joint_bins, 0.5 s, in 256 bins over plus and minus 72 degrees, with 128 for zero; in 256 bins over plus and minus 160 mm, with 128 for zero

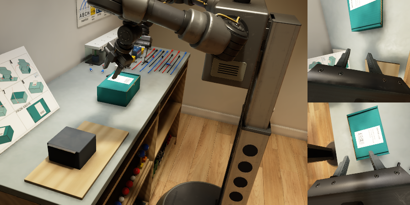R joints 98 38 -105 111 -50 11 74, 495 -131 168, -1 48 -88, 100 3 1, 60. L joints 112 29 -115 129 -61 -21 76, 508 158 205, 45 -16 -88, -83 31 -47, 50. Torso joints 796. Base. Camera 49 1160 663, 22 -85 -47, -95 -29 8

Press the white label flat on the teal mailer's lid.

146 135 124 133 109 137 127 138 128 128 128 128 128 128 128 116 128 128 128 128
